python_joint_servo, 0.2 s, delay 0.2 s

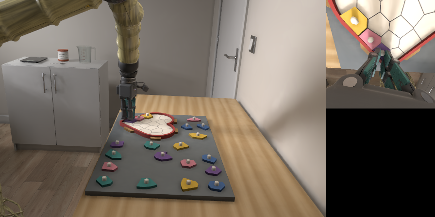R joints 120 28 41 109 -72 -52 -70, 696 -119 853, 0 0 -100, -73 -69 0, 12. Torso joints 615. Base. Camera 163 -1203 1310, 52 79 -33, 84 -54 4
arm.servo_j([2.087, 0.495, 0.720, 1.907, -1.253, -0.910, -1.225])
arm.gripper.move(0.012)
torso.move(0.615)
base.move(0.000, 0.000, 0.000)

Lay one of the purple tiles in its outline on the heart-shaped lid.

arm.servo_j([2.085, 0.492, 0.720, 1.905, -1.253, -0.909, -1.232])
arm.gripper.move(0.027)
